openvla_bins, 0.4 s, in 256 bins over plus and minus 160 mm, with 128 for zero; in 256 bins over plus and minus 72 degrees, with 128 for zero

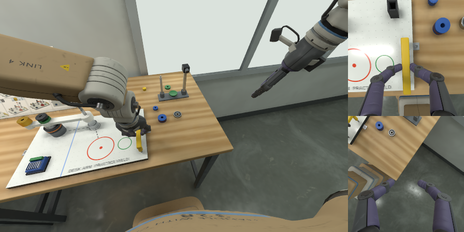R 270 -85 397, -21 47 86, 71 -53 46, 52, tips 0 -34 146, 0 34 146. L -143 71 512, -6 42 91, 98 -16 14, 12, tips 0 15 146, 0 -14 146. Base. Head -13 49. Camera 1322, 0 -66 -75

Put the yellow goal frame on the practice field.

128 128 128 128 128 128 105 128 128 128 128 128 128 128 134 135 128 128 128 0 128 128 128 128 128 128 128 128 128 128 128
